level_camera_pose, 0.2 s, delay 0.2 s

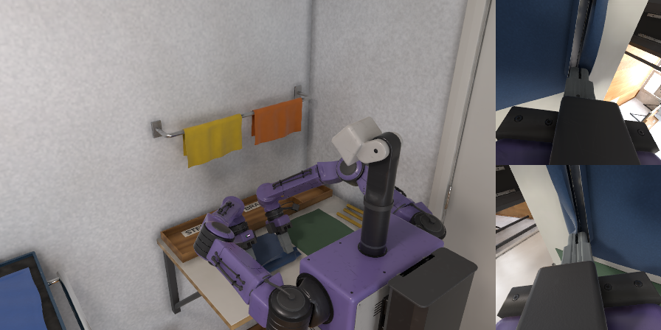R 117 968 1226, 33 82 -47, -47 58 67, 2. L -13 968 1140, 33 82 -46, 47 -57 -68, 2. Base. Camera 1001, -1 45 89, 100 3 0
R529742557533582453453558567002 L497742535533582454547443432002 B500500500

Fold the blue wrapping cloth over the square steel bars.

R529742557533582453453558567024 L497742535533582453547443432024
